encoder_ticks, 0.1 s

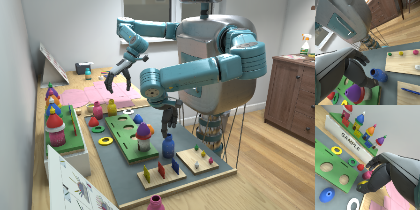R joints 106 22 -102 114 55 -82 99, 488 -38 169, 1 1 -100, 100 -1 1, 62, tips 15 8 125, 21 85 125, 4 85 125. L joints 97 60 -102 87 125 -91 -113, 415 326 121, 0 0 -100, 72 69 0, 60, tips 15 -9 124, 21 -84 125, 4 -84 125. Torso joints 287. Base. Camera 753 1012 520, -37 -85 -37, -92 40 -1
3250,2299,883,3350,2668,1119,3174,62,15,8,125,21,85,125,4,85,125,3154,2727,889,3038,3471,1011,766,60,15,-9,124,21,-84,125,4,-84,125,287,0,0,2048

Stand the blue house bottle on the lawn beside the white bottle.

3250,2298,883,3350,2668,1120,3174,62,15,8,125,21,85,125,4,85,125,3145,2730,889,3041,3463,1026,766,61,15,-9,124,21,-85,125,4,-84,125,287,0,0,2048
